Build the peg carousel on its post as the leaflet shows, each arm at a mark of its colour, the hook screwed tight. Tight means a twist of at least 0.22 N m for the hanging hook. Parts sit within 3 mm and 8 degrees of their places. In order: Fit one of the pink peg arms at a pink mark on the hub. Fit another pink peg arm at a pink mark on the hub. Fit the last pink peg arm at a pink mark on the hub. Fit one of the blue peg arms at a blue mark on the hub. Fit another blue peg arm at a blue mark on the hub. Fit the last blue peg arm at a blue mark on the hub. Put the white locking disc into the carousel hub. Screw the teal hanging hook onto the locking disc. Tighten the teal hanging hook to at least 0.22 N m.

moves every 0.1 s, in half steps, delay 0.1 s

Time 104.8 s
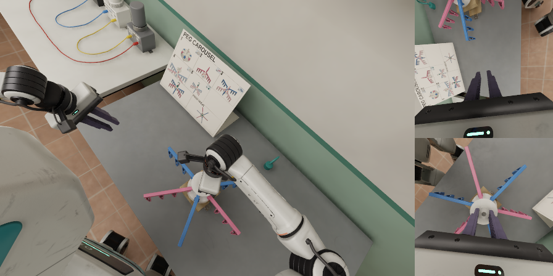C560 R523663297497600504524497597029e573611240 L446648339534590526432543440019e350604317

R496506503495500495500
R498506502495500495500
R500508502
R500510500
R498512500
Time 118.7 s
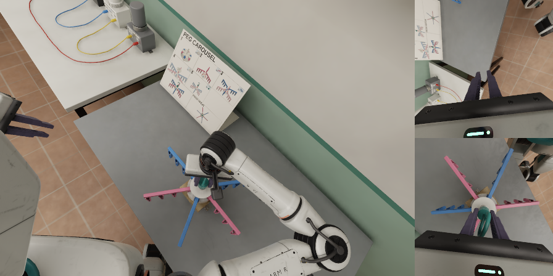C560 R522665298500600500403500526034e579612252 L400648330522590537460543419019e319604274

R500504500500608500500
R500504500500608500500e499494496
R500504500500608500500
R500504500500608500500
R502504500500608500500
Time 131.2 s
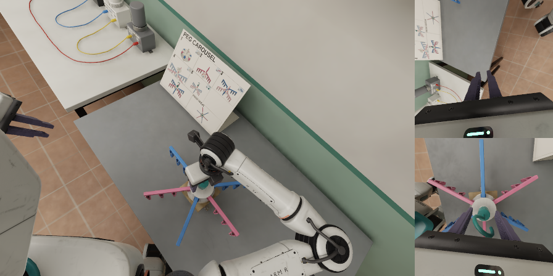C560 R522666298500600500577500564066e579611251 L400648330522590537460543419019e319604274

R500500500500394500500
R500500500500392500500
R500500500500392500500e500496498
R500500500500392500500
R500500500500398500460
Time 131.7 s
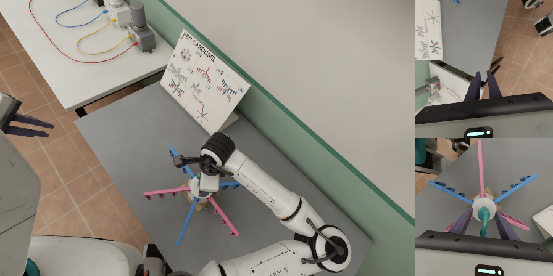C560 R522666298500600500486500599066e579611251 L400648330522590537460543419019e319604274

R500502500500424500460
R500500500500454500460
R500500500500480500500
R500500500500494500460
R500500500500500500463
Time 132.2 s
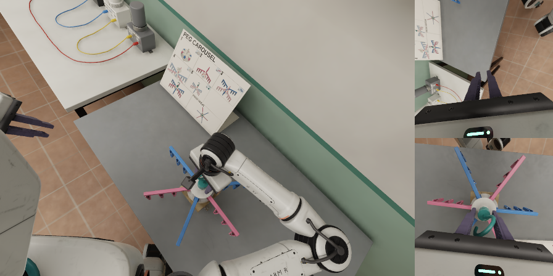C560 R522666298500600500440500580035e579612251 L400648330522590537460543419019e319604274

R500500500500508500500
R500500500500546500500
R500500500500586500500
R500500500500606500500
R500500500500608500500e500494498
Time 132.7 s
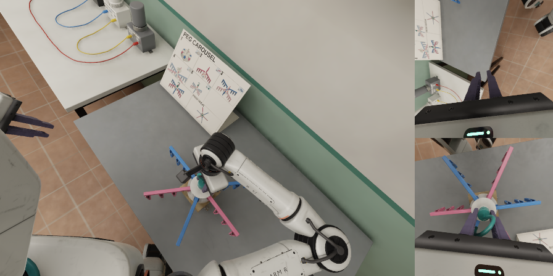C560 R522666298500600500479500598035e579612251 L400648330522590537460543419019e319604274

R500500500500608500500
R500500500500608500500
R500500500500608500500
R500500500500608500500
R500500500500608500500
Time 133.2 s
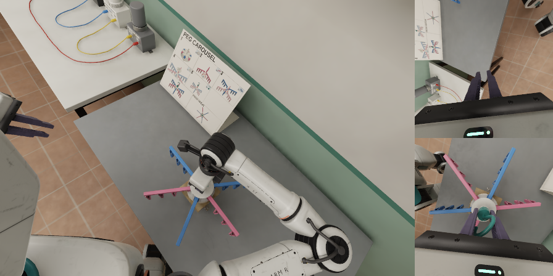C560 R522666298500600500565500576035e579611251 L400648330522590537460543419019e319604274

R500500500500608500500e498494498
R500500500500608500500
R500500500500608500500
R500500500498608500500
R500500500498608500500
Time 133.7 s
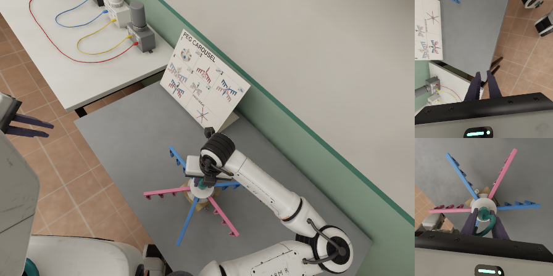C560 R522667298500600500597500474035e579611251 L400648330522590537460543419019e319604274

R500500498500608498500
R500500498500610498500e498494500
R500500500498610500500
R500500500498608500500
R500500498500608500500
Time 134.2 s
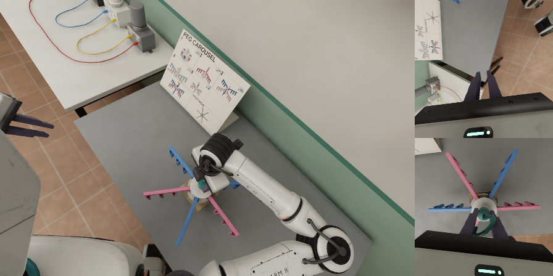C560 R522667298500600500528500404035e579611251 L400648330522590537460543419019e319604274

R500500498500602500531
R500500500498576500500
R500500500498546500500
R500500500500522500500
R500500500500506500500
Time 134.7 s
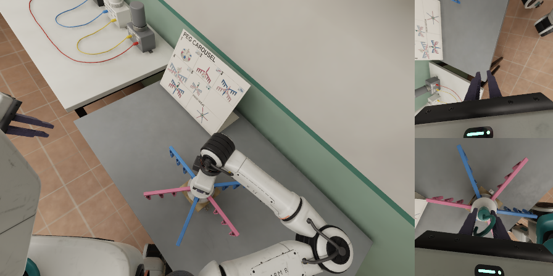C560 R522667298500600500460500408060e579611251 L400648330522590537460543419019e319604274

hold
hold
hold
hold
R500500500500454500500e498494500
R500500500500410500500
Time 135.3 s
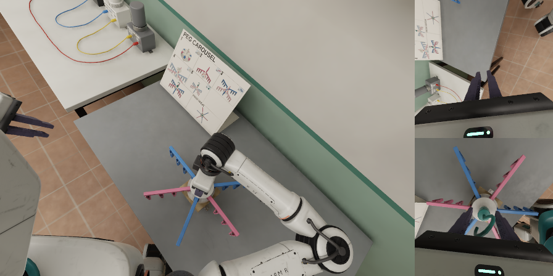C560 R522667298500600500463500407066e579611251 L400648330522590537460543419019e319604274

R500500500500394500500
R500500500500392500500
R500500500500392500500
R500500500500392500500
R500500500500392500500e500494498
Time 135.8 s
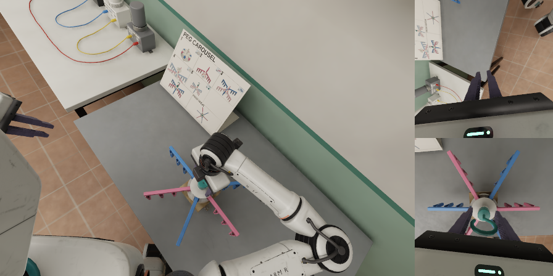C560 R522667298500600500558500419066e579611251 L400648330522590537460543419019e319604274

R500500500500392502500
R500500500500392502500
R500500500500392500500
R500500500500392500500
R500500500500392500500
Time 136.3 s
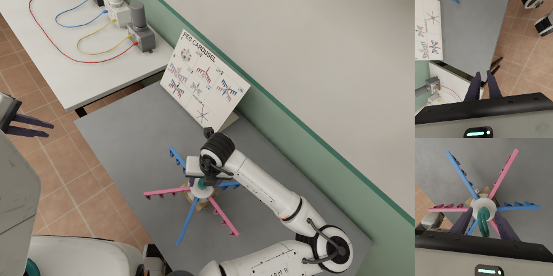C560 R522667298500600500598500517066e579611251 L400648330522590537460543419019e319604274

R500500500500392500500
R500500500500392500500
R500500500500392500500e500496498
R500500500500392502500
R500500500500392502500
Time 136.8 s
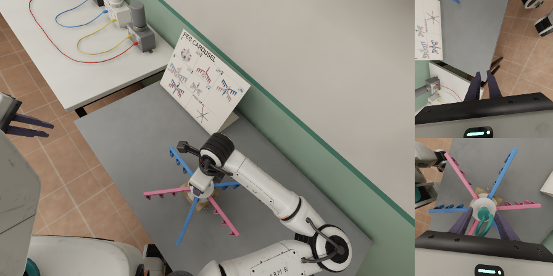C560 R522667298500600500546500589066e579611251 L400648330522590537460543419019e319604274

R500500500500392500500
R500500500500392500500
R500500500500392500500
R500500500500392500500
R500500500500392500500e498496500
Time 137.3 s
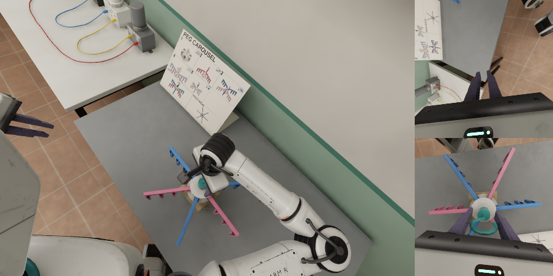C560 R522667298500600500440500580066e579612251 L400648330522590537460543419019e319604274

R500500500500392500500
R500500500500392500500
R500500500500392500500
R500500500500392500500
R500500500500392500500
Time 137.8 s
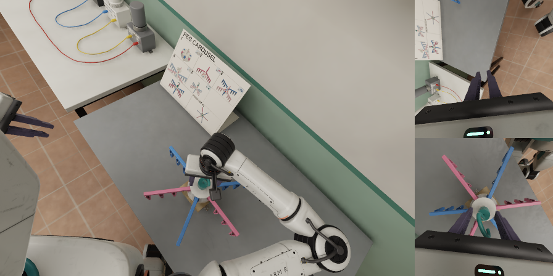C560 R522667298500600500400500491066e579612251 L400648330522590537460543419019e319604274

R500500500500398500460e500496500 Le500502500
R500500500500424500460
R500500500500456500460
R500500500500480500500
R500500500500494500460
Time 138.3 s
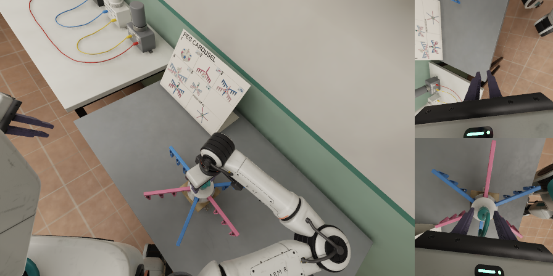C560 R522667298500600499423500437047e579612251 L400648330522590537460543419019e319604274

R500500500500500500464
R500500500500508500500
R500500500500546500500
R500500500500586500500
R500500500500604498500
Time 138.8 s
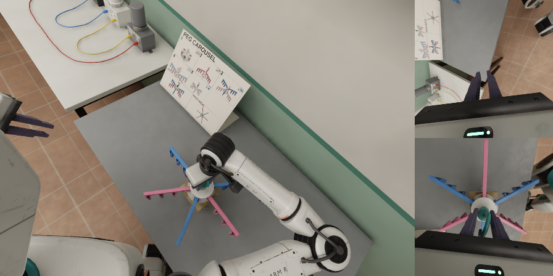C560 R522667298500600500407500464034e579612251 L400648330522590537460543419019e319604274

R500500500500608498500
R500500500500608500500
R500500500500608500500e502492498 Le500502500
R500500500500608498500
R500500500500608498500
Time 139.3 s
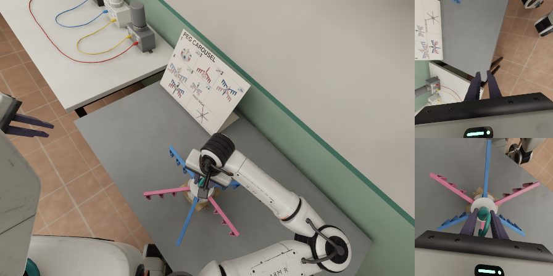C560 R522667298500600500415500552034e579612251 L400648330522590537460543419019e319604274

R502500500500608500500
R502500498500608500500
R500500498500608500500
R500500500498608498500
R500500500498608500500e496494503
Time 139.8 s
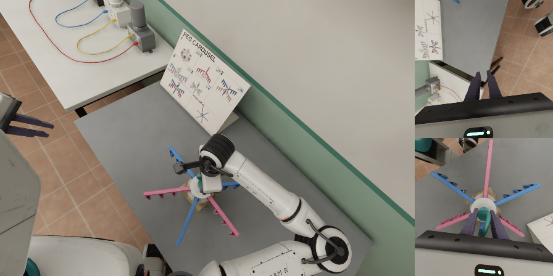C560 R522667298500600500510500600034e579612251 L400648330522590537460543419019e319604274

R500500498498608500500
R500500498500608500500
R500500498500608500500
R500500498498608500500
R500500500498608500500
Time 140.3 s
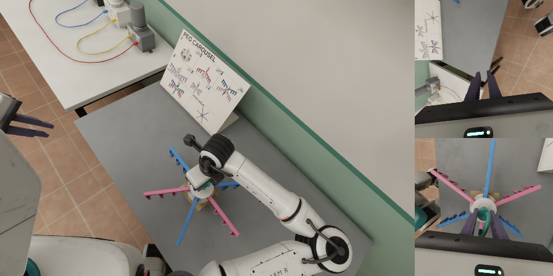C560 R522667298500600500585500553034e579611251 L400648330522590537460543419019e319604274

R500500500498608500500e500496500
R500500498500608500500
R500500498500610500500
R500500500498610500500
R500500500498608500500
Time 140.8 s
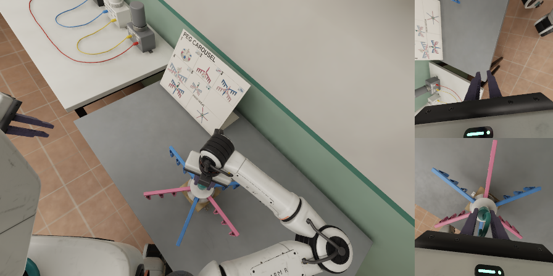C560 R522667298500600500584500446034e579611251 L400648330522590537460543419019e319604274

R498500500500608500500e500492498
R500500500500608500500
R500500500500608500500
R500500500500608500500
R500500500500602500532
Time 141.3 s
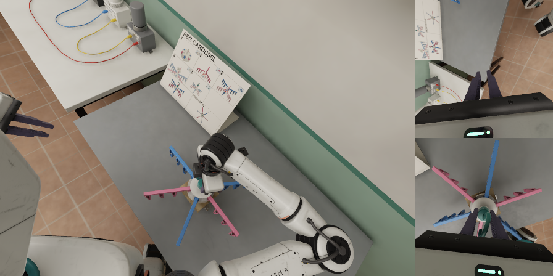C560 R522667298500600500508500400034e579610251 L400648330522590537460543419019e319604274

R500500500500576500500
R500500500500546500500
R500500500500522500500
hold
hold
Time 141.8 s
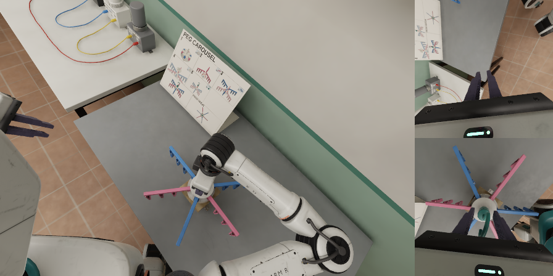C560 R522667298500600500459500409066e579611251 L400648330522590537460543419019e319604274

hold
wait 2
R500500500500454500500
R500500500500408500500
R500500500500392500500e498494500
R500500500500392500500
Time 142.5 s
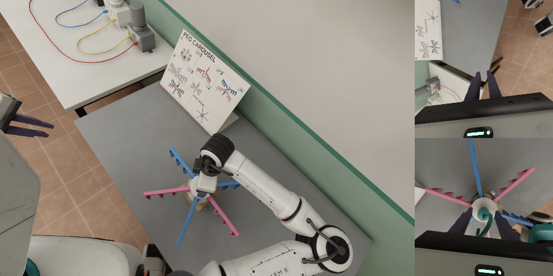C560 R522668298500600499502499400066e579611251 L400648330522590537460543419019e319604274

R500500500500392502500
R500500500500392502500
R500500500500392500500
R500500500500392500500
R500500500500392500500
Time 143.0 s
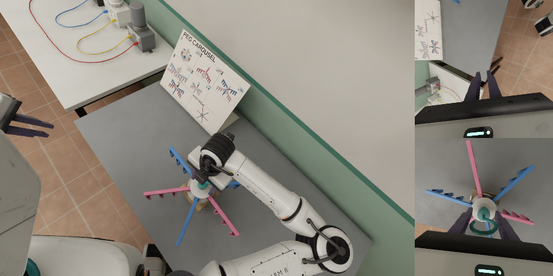C560 R522668298500600499580500441066e579611251 L400648330522590537460543419019e319604274

R500500500500392500500
R500500500500390502500e501498496
R500500500500390502500
R500500500500392500500
R500500500500392500500
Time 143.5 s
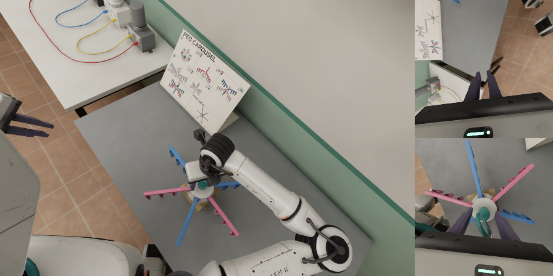C560 R522668298500600499588500548066e579612251 L400648330522590537460543419019e319604274

R500500500500392502500
R500500500500392502500e499498496
R500500500500392500500
R500500500500392500500
R500500500500392500500
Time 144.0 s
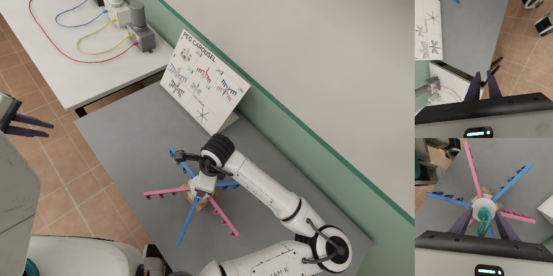C560 R522667298500600500505500600066e579612251 L400648330522590537460543419019e319604274

R500500500500392500500
R500500500500392500500e500496500 Le500502500
R500500500500392500500
R500500500500392500500
R500500500500392500500
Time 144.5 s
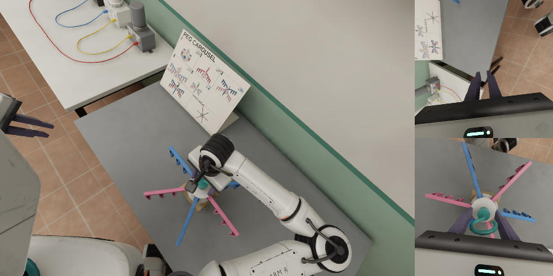C560 R522667298500600500424500565066e579612251 L400648330522590537460543419019e319604274

R500500500500392500500
R500500500500392500500
R500500500500390500500
R500500500500396500460e500496500
R500500500500424500460
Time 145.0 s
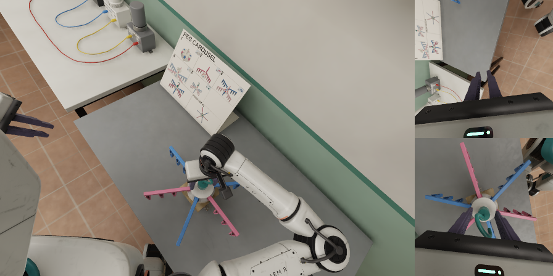C560 R522667298500600500405500469066e579613251 L400648330522590537460543419019e319604274

R500500500500456500460
R500502500500480500500
R500500500500494500460
R500500500500500500463
R500500500500508500500
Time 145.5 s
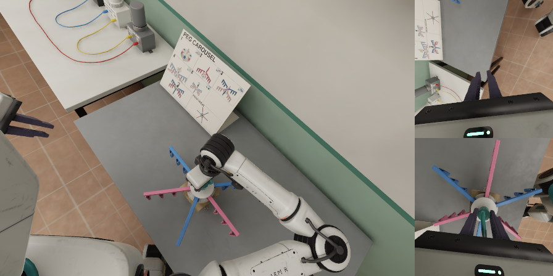C560 R522668298500600500425500434035e579612251 L400648330522590537460543419019e319604274

R500500500500544500500
R500500500500584500500
R500500500500602500500
R500500500500606500500
R500500500498606500500e500494500 Le500500498
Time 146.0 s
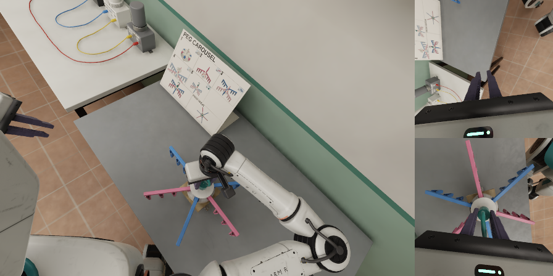C560 R522668298500600500400500490034e579613251 L400648330522590537460543419019e319604274

R500500500498606500500
R500500498500606500500
R500500498500606498500
R500500498498606500500
R500500500498606500500
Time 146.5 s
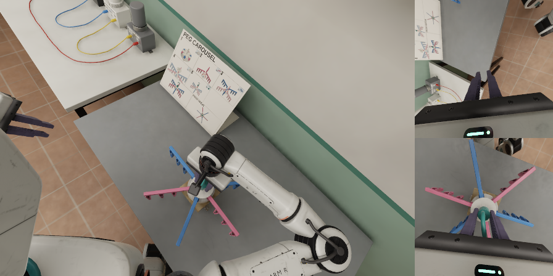C560 R522668298500600500430500572034e579612251 L400648330522590537460543419019e319604274

R500500498498608500500
R500500498500608500500e498492498
R500500498500606500500
R500500500498606500500
R500500500498606500500
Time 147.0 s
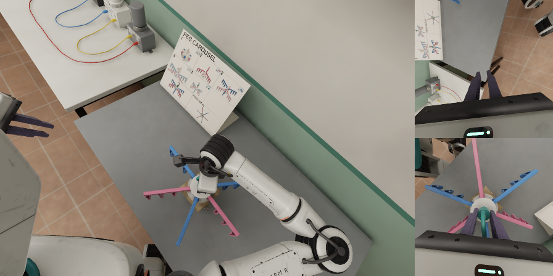C560 R522668298500600500523500597034e579611250 L400648330522590537460543419019e319603274

R500500500500606500500
R500500500500606500500
R500500500500606500500
R500500500500606500500e498494500
R500500500500606500500 Le500506502
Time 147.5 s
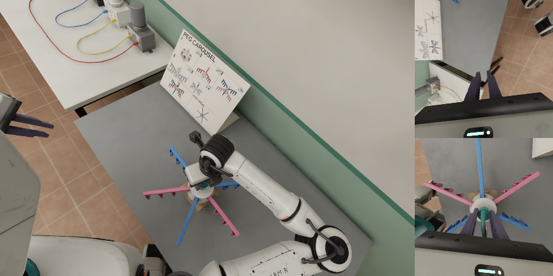C560 R522668298500600500594500533034e579612251 L400648330522590537460543419019e319603274

R500500500500606500500
R500500500500600500500
R500500500500564500500
hold
hold
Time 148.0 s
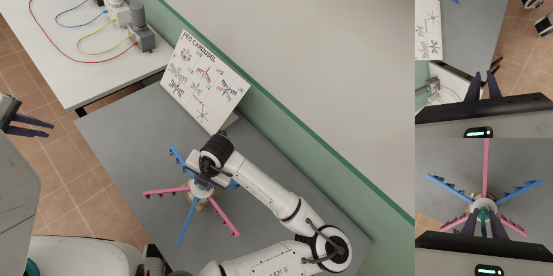C560 R522668298500600500587500451035e579612251 L400648330522590537460543419019e319604274

hold
R500500500500504500526
hold
hold
hold
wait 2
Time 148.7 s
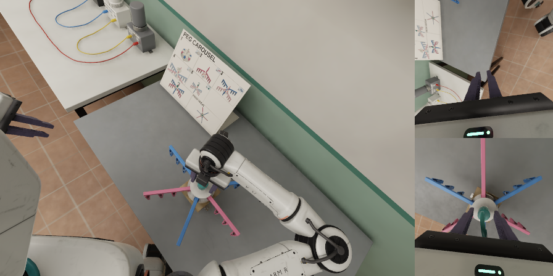C560 R522668298500600500586500449060e579612251 L400648330522590537460543419019e319604274

hold
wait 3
R500494500
R500484500
R500466500
R500442500e495478509
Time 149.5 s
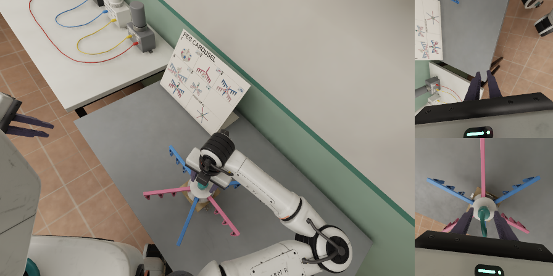C560 R522666298500600500586500449060e579611251 L400648330522590537460543419019e319604274

R500422500
R500410500
R499416496506500499500
R499434492514500496500
R496454486521500493500
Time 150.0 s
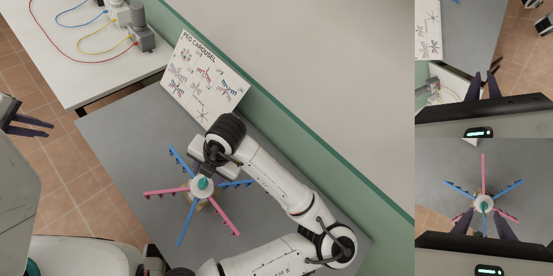C560 R522644298501600504586502449060e578605254 L400648331522590537460543419019e319604274

R496470482529500492500
R496478482531500492500
R496480482531500494500
R496482484525500495500
R499488490516500496500
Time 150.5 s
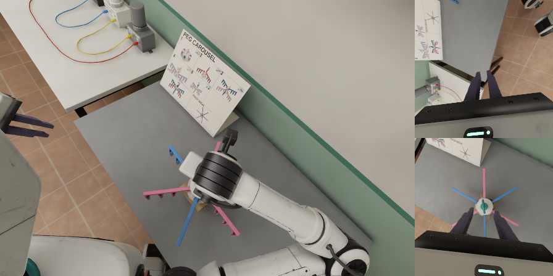C560 R521637293508595531586509450060e579603248 L400648330522590537460543419019e319604274

R499494496508500499500
hold
hold
hold
hold
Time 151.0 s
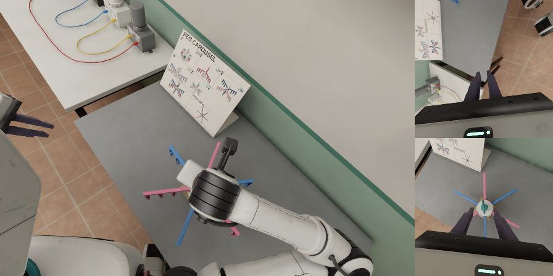C560 R520635292509593536586511451060e580603245 L400648330522590537460543419019e319604274

hold
hold
hold
hold
hold
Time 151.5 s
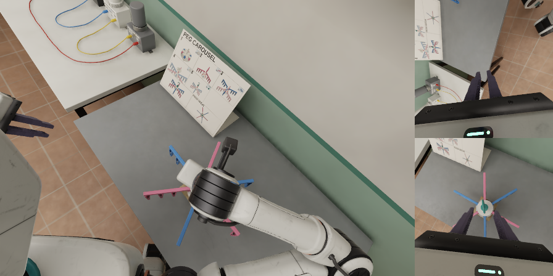C560 R520635292509593536586511451060e580603245 L400648330522590537460543419019e319604274

done
